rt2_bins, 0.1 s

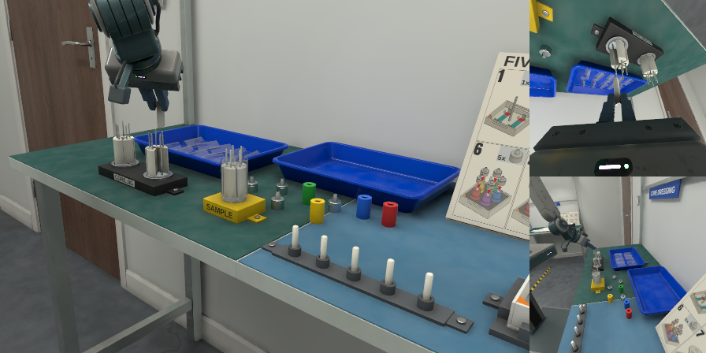R 512 113 166, 42 59 -69, -79 62 5, 11. Base. Camera 210 -678 304, 53 79 -31, 83 -55 2

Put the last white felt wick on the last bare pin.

0 128 128 126 127 127 124 232 128 128 128
